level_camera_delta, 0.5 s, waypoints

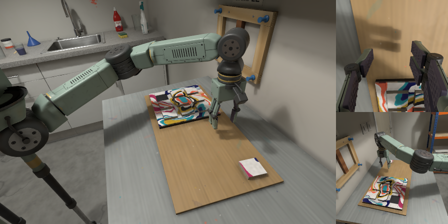R 155 386 458, 0 100 0, -98 0 -20, 59. Base. Camera 459, -5 60 80, 100 8 0

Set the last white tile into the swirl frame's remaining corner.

R544510355500503500500 B500500500
